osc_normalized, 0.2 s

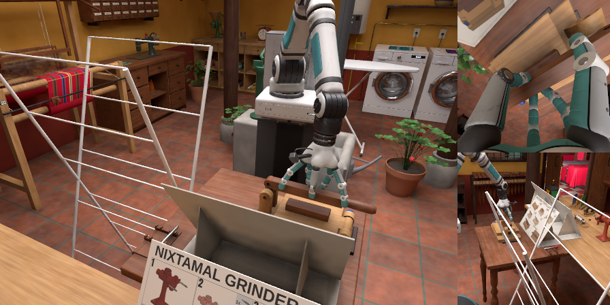R 551 182 143, 10 -3 -99, -99 12 -10, 26, tips 0 -22 146, 89 -29 145, 12 17 146, -13 17 146, -89 -29 145. Base. Camera 1343 195 649, -84 -30 -45, -33 94 0

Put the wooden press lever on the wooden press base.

[-0.007, -0.003, -0.025, 0.001, 0.009, 0.000, 0.85, 0.000, 0.000, 0.000, 0.000, 0.000, 0.000, 0.000, 0.000, 0.000, 0.000, 0.000, 0.000, 0.000, 0.000, 0.000, 0.000, 0.000, 0.000]
